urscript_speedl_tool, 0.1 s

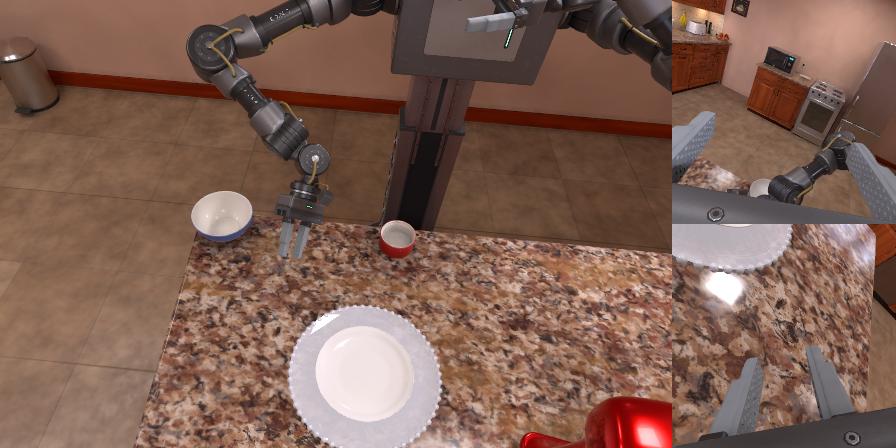R -64 850 621, -20 62 -76, -64 -67 -38, 37. L 214 346 757, -97 7 -23, -24 -12 96, 110. Camera 956, 3 77 64, 100 -4 0

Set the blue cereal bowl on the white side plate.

speedl(in_tool([-0.169, 0.048, -0.101, 0.11, -0.11, 0.63]), a=5) # right
rq_move(166) # right
speedl(in_tool([0.000, 0.000, 0.000, 0.00, 0.00, 0.00]), a=5) # left
rq_move(0) # left
